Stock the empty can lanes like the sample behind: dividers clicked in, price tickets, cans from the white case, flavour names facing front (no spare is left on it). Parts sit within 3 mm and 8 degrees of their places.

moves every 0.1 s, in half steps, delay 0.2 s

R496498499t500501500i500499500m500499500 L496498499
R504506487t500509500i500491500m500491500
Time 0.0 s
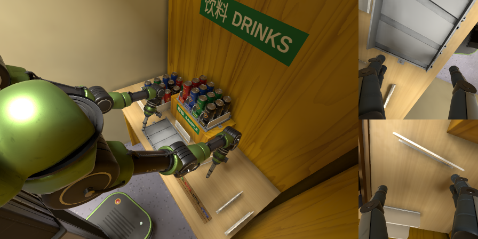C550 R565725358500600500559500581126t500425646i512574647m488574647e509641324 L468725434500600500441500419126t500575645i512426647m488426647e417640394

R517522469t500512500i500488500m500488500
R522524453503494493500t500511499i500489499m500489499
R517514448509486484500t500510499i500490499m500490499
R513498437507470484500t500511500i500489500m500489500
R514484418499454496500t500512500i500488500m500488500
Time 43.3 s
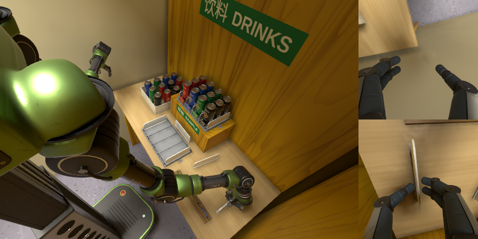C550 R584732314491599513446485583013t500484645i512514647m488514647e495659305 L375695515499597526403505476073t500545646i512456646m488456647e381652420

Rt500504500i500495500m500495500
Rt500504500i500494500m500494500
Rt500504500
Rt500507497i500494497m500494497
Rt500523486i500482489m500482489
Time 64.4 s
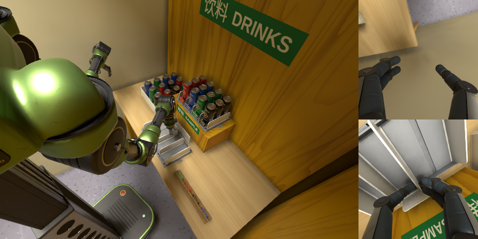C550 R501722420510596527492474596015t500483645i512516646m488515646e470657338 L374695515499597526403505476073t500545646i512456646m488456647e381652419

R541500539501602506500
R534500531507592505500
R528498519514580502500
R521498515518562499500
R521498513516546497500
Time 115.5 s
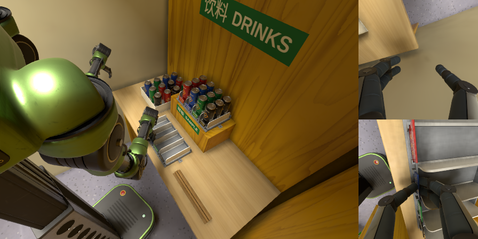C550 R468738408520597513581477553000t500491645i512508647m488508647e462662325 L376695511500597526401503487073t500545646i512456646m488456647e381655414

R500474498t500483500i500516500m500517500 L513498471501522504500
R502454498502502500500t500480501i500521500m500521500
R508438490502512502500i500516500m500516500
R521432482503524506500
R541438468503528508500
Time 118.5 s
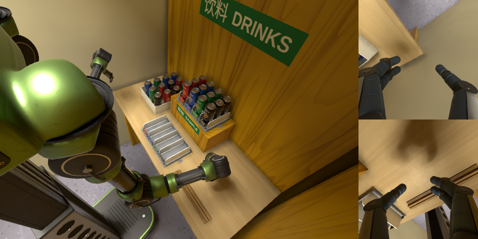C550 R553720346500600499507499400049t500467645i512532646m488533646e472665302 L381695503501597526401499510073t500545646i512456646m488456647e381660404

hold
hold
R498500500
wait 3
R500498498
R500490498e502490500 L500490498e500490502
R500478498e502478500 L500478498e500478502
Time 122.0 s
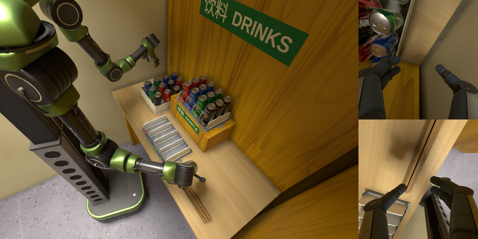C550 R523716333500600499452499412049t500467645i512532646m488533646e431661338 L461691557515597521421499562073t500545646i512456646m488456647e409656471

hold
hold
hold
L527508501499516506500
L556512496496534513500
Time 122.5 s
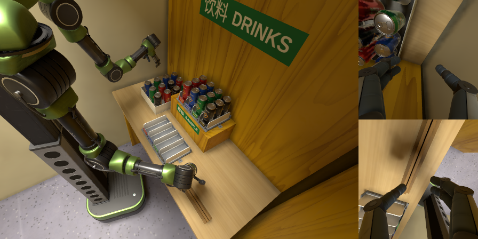C550 R523716331500600500452500412049t500467645i512532646m488533646e431661337 L462690555515597521422498562073t500545646i512456646m488456647e409656471

L596518491493558519500
L620522487492574522500
L630524487490586524500
L624524488488592522500
L602520492487586519500
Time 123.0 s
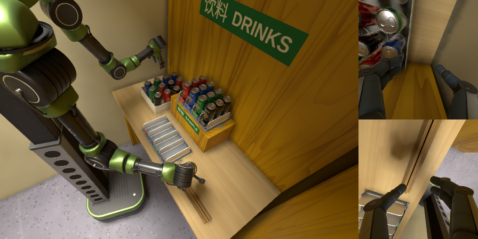C550 R523716331500600499452499412049t500467645i512532646m488533646e431661338 L475694555510598514442494581073t500545646i512456646m488456647e416652475

L578518494486574515500
L566518494489550508500
L564524495494530503500
L554530495496518501500
L536532496498512500500
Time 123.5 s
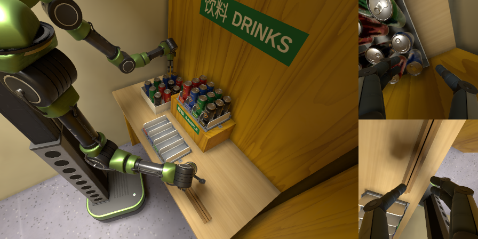C550 R523716332500600499452499412049t500467645i512532646m488533646e431661338 L497699553500600501497499600073t500545646i512456646m488456647e429644481

L518524497
L506512497
hold
hold
hold
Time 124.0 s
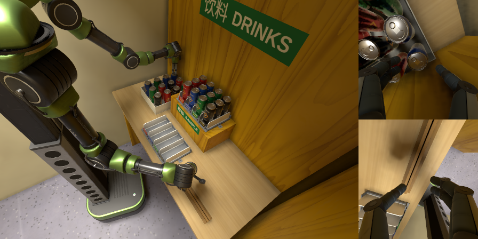C550 R523716331500600499452499412049t500467645i512532646m488533646e431661338 L505704552500600499506501600073t500545646i512456646m488456647e434640483

hold
hold
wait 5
L497496496
hold
hold
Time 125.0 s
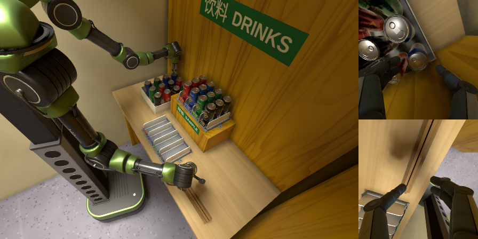C550 R523716331500600499452499412049t500467645i512532646m488533646e431661338 L504704552500600500506500600073t500545646i512456646m488456647e434640483

hold
L498518498500504500500t500496500i500504500m500504500
L500536498500508500500t500495500i500505500m500505500
L500550498i500505500m500505500
L500550498t500495500i500505500m500505500
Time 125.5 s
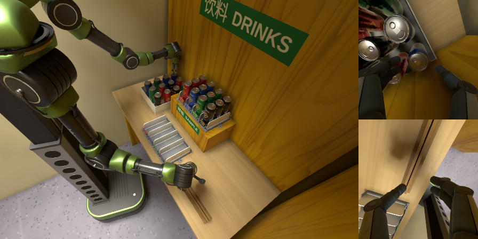C550 R523716331500600499452499412049t500467645i512532646m488533646e431661338 L504706552500600500507500600069t500544646i512457646m488457647e434640483

L498542498t500495500i500505500m500505500
L498528498t500495500i500505500m500505500
L498514498t500495500i500505500m500505500
Lt500495500i500505500m500505500
Lt500500499i500505500m500505500
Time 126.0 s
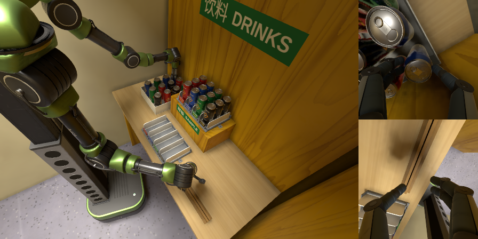C550 R523716331500600499452499412049t500467645i512532646m488533646e431661338 L505715552500600500509501600055t500537646i512465646m488465647e435639484

Lt500496499i500503500m500503500
Lt500487497i500508498m500508498
Lt500479495i500513497m500513497
L498498500t500478494i500516496m500515496
Lt500478494m500516496
Li500517496m500517496
Lt500479495
L498484498
L498458498
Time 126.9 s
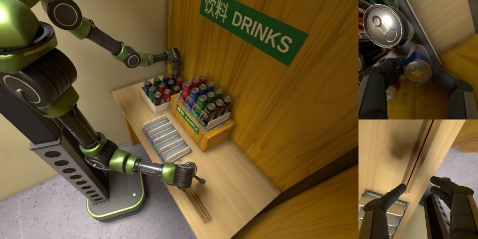C550 R523716331500600499452499412049t500467645i512532646m488533646e431661338 L505716552500600499509501600049t500533645i512467646m488468646e436638484

L498422500
L498388500
L498364498
L497350496
L497352496
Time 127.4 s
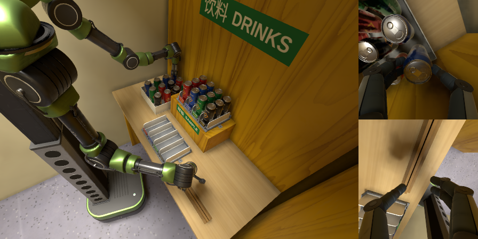C550 R523716332500600499452499412049t500467645i512532646m488533646e430661338 L505703552500600500509500600049t500533645i512467646m488468646e434640483

L497368494
L494398487500496500500
L490428475500486500500
L482456456500468500500
L475476437500450502500
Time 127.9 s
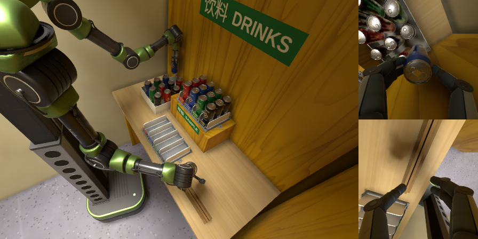C550 R523716331500600499452499412049t500467645i512532646m488533646e431661338 L504676551500600500508500600049t500533645i512467646m488468646e434640483

L464488413500432500500
L456494390502416498500
L451496381507410483500
L451498385516414463500
L453500395522424441500
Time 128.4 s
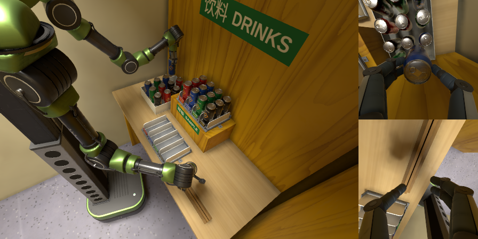C550 R523716331500600499452499412049t500467645i512532646m488533646e430661338 L498672535502600501465500594049t500533645i512467646m488468646e433643477

L452500399524430427500
L450500399516432418500
L449500395503432412500
L448500391485432413500
L447500385467434416500
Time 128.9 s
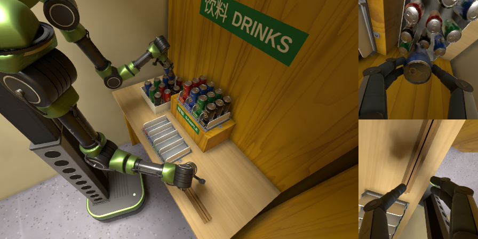C550 R523716331500600499452499412049t500467645i512532646m488533646e430661338 L490672512541588525424518562049t500533645i512467646m488468646e412657459

L451500383450438424500
L457500382434442435500
L470500387426448446500
L482498396422454459500
L500498398418458472500
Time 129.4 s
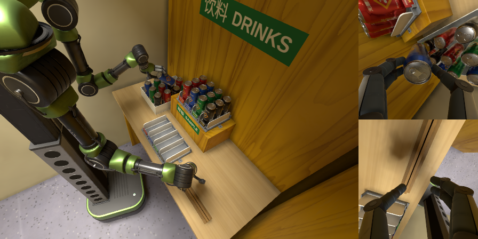C550 R523716331500600499452499412049t500467645i512532646m488533646e431661338 L481672488571564530431571511049t500533645i512467646m488468646e382662446

L516498394411460481500
L533498387405456492500
L545496384403452505500
L551494385406446523500
L554492391414442540500
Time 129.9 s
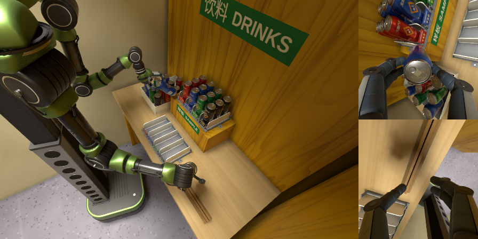C550 R523716331500600499452499412049t500467645i512532646m488533646e431661338 L483672465573566515451567444049t500533645i512467646m488468646e375661444

L555492395429440555500
L553492399443436569500
L550492406458436574500
L546492415474438574500
L537498431487448563500
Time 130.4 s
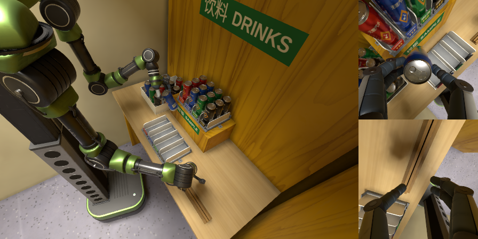C550 R523716331500600499452499412049t500467645i512532646m488533646e431661338 L493673442542591500475511404049t500533645i512467646m488468646e396661449

L527504446494460548500
L516524465499480531500
L508548478501504518500
L504578487501526508500
L501602494500542502500
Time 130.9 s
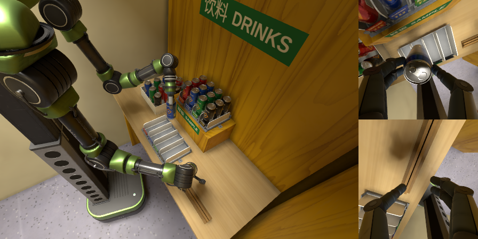C550 R523716331500600499452499412049t500467645i512532646m488533646e431661338 L500675429504600500504499400049t500533645i512467646m488468646e418656447

L498612498500550500500
L496608501500552500500
L496592501500546500500
L496572501500538500500
L498548500500528498500
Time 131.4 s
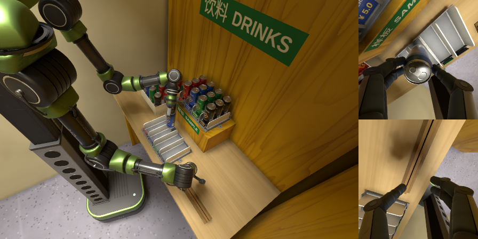C550 R523716331500600499452499412049t500467645i512532646m488533646e431661338 L500697428501600500473500404049t500533645i512467646m488468646e419656446

L498524500
hold
hold
hold
hold
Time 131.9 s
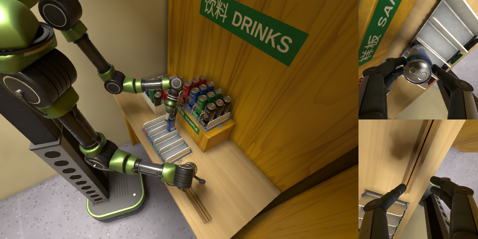C550 R523716331500600499452499412049t500467645i512532646m488533646e431661338 L500706428501600499459500409049t500533645i512467646m488468646e420655446

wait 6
L496496503
hold
hold
L498498502
hold
hold
hold
L499504504504500499500
L499514508506500497500
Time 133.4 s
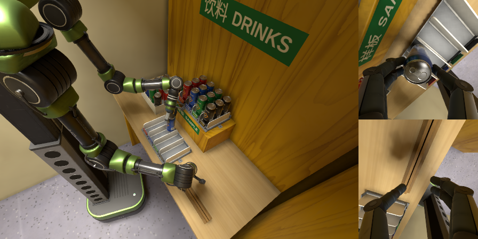C550 R523716331500600499452499412049t500467645i512532646m488533646e431661338 L500706428501600499459500409049t500533645i512467646m488468646e420655446

L499526508
L499532506
L498530502
L498524500
L498514500
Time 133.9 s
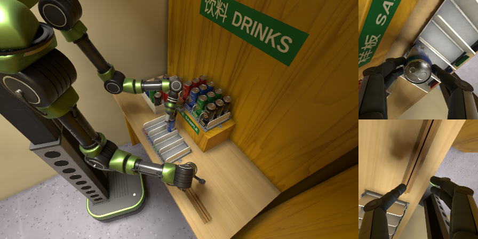C550 R523716331500600499452499412049t500467645i512532646m488533646e431661338 L501711429502600502459503409049t500533645i512467646m488468646e420655446

Lt500480496
hold
hold
L496502501t500490498i500509498m500509498
L496504501t500500499i500501500m500501500
L496502501t500501500i500499500m500499500
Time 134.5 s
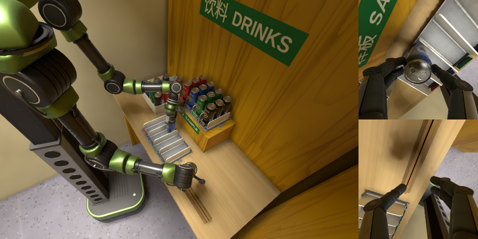C550 R523716331500600499452499412049t500467645i512532646m488533646e431661338 L501714429503600502459503409051t500534645i512466646m488467646e420655446

L496496501t500502500i500498500m500497500
L496476501t500503500i500497500m500496500
L496452501t500508500i500492500m500492500
L493436505500492498500t500509500i500489500m500491500
L484436513498484498500i500492500
L470448524498476498500i500497500
L456462536498470500500
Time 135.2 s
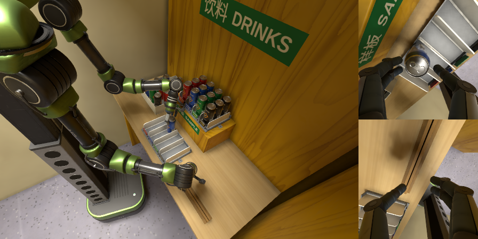C550 R523716331500600499452499412049t500467645i512532646m488533646e431661338 L501708429503600502459503409066t500542645i512458646m488459647e420656446

L441476547498454500500
L429486559498438502500
L412494578498424502500
L399496597498418500500
L397498616498414500500
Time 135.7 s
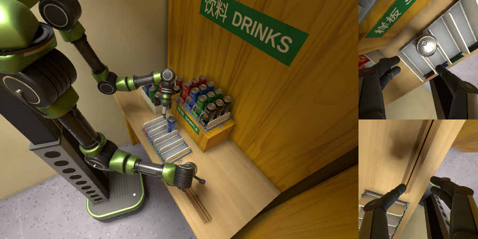C550 R523716331500600499452499412049t500467645i512532646m488533646e431661338 L492700437503600501486502401073t500545645i512455646m488456646e407659448

L403498631498412500500
L421500642498410500500
L437500651500408502500
L456500656500408502500
L471500655500412502500
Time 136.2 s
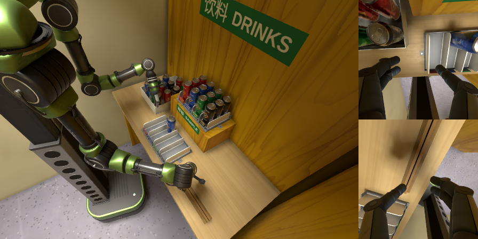C550 R523716331500600499452499412049t500467645i512532646m488533646e431661338 L472699461502600500547499412073t500545645i512455646m488456646e384662446

L481502635502416502500
L489504612502424502500
L491506589502442502500
L493510576502462502500
L496520556502478500500
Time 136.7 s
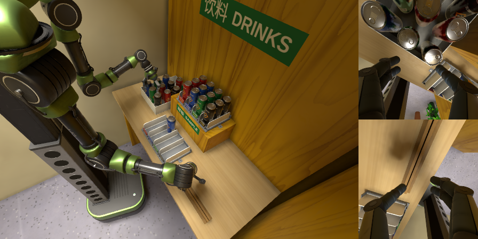C550 R523716331500600499452499412049t500467645i512532646m488533646e431661338 L465700491500600499591499458073t500545645i512455646m488456646e383662445

L496528537502486500500
L497524519
hold
L498504502
hold
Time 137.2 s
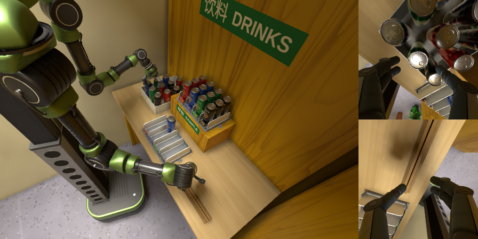C550 R523716331500600499452499412049t500467645i512532646m488533646e431661338 L464704502500600500597500477073t500545645i512455646m488456646e386662447

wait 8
L498500498
hold
hold
L500518498t500494500i500505500m500505500
L502536498
L501550496t500494500i500505500m500505500
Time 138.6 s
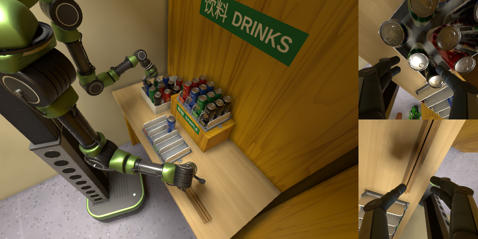C550 R523716331500600499452499412049t500467645i512532646m488533646e431661338 L464705503500600500597500477073t500545645i512455646m488456646e386662447

L500550498t500495500i500505500m500505500
L498542498t500495500i500505500m500505500
L498530500t500495500i500505500m500505500
L498516500t500495500i500505500m500505500
L498506500500500500500t500495500i500505500m500505500
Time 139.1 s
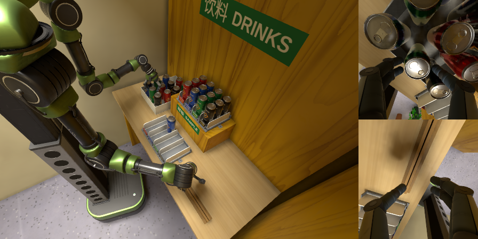C550 R523716331500600499452499412049t500467645i512532646m488533646e431661338 L465714502500600500597500477057t500537645i512462646m488463646e385662447

Lt500501500i500499500m500501500
Lt500493499i500505499m500505499
Lt500485497i500512498m500511498
Lt500478494i500517497m500516497
hold
Li500517497m500517497
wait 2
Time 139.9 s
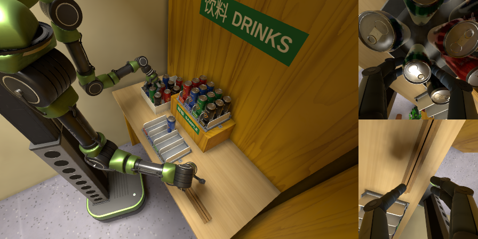C550 R523716331500600499452499412049t500467645i512532646m488533646e431661338 L465716502500600500597500477049t500532645i512466646m488467646e385662447

L498472500
L498442500
L500402500
L498372500
L498352498
L498348498
L499362496
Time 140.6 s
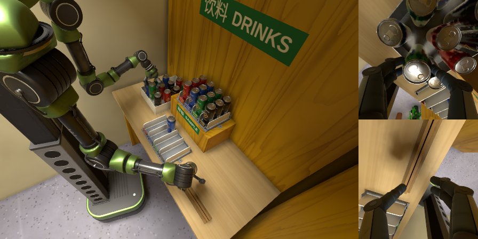C550 R523716331500600499452499412049t500467645i512532646m488533646e431661338 L465703502500600500597500477049t500532645i512466647m488467647e386662447

L501386492498502500500
L501420484498516500500
L504448475498536500500
L505472460502560500500
L509484446503580495500
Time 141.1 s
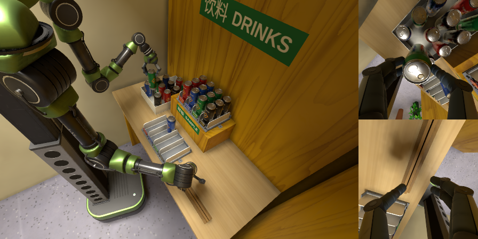C550 R523716331500600499452499412049t500467645i512532646m488533646e431661338 L465676501500600500597500475049t500532645i512466647m488467647e393661454

L512492431513592483500
L517496422521596472500
L518498418528592463500
L518498420528584463500
L518496430526572465500
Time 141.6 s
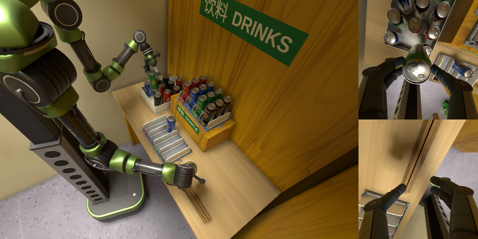C550 R523716331500600499452499412049t500467645i512532646m488533646e431661338 L468673490508600505568498427049t500532645i512466647m488467647e393661453

L517498446523560470500
L513498459527556471500
L509500468533560470500
L510500466545570466500
L513500459553580464500
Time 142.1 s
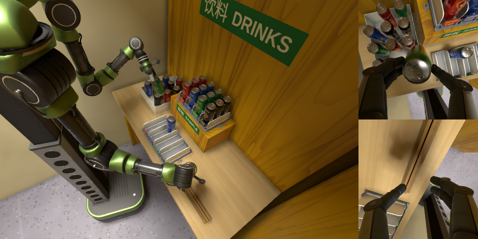C550 R523716331500600499452499412049t500467645i512532646m488533646e431661338 L473673476537592513522505402049t500532645i512466647m488467647e384662446

L520500450561586467500
L526498441566590470500
L533500435569590478500
L537500431572590481500
L540498428573588487500
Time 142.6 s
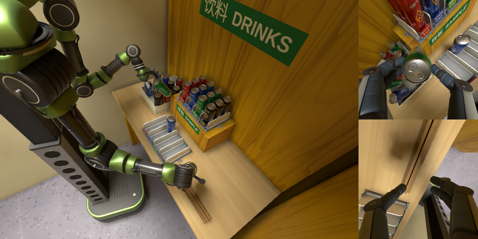C550 R523716331500600499452499412049t500467645i512532646m488533646e431661338 L478673467566574515472543414049t500532645i512466647m488467647e375661442

L540498426576586491500
L540496426576586495500
L540498426579584496500
L542496426579584500500
L542496426580584504500
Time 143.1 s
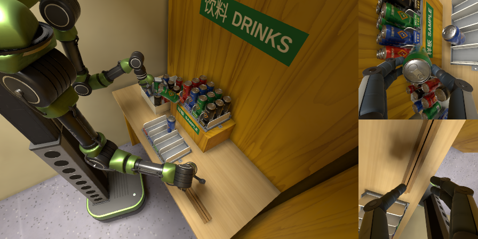C550 R523716331500600499452499412049t500467645i512532646m488533646e431661338 L487673452578562504440577480049t500532645i512466647m488467647e376661446

L542494428577584509500
L542494430576584515500
L543494432573584522500
L541494432570584528500
L540494436563586538500
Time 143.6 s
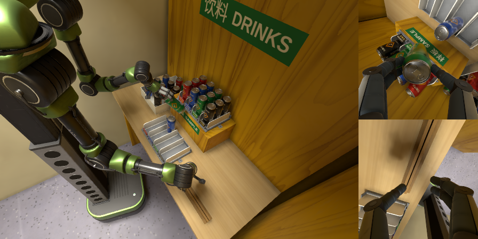C550 R523716331500600499452499412049t500467645i512532646m488533646e431661338 L497673436574567492450563559049t500532645i512466647m488467647e388662446

L538494438559586546500
L537492443552586554500
L533492447545582559500
L527494457537574559500
L521498468528566554500
